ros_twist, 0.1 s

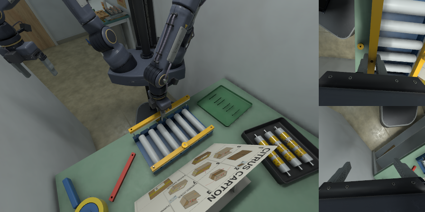R 341 -392 1129, 0 0 -100, 0 100 0, 110. L 414 89 912, 0 0 -100, 83 56 0, 18. Base. Camera 810 136 1454, -63 -8 -78, -1 100 -9

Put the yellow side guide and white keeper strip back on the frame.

right_twist: {linear: {x: 0.000, y: 0.000, z: 0.000}, angular: {x: 0.00, y: 0.00, z: 0.00}}
right_gripper: {position: 0.110}
left_twist: {linear: {x: 0.005, y: -0.002, z: -0.056}, angular: {x: 0.00, y: 0.00, z: 0.00}}
left_gripper: {position: 0.000}
cmd_vel: {linear: {x: 0.000, y: 0.000}, angular: {z: 0.00}}
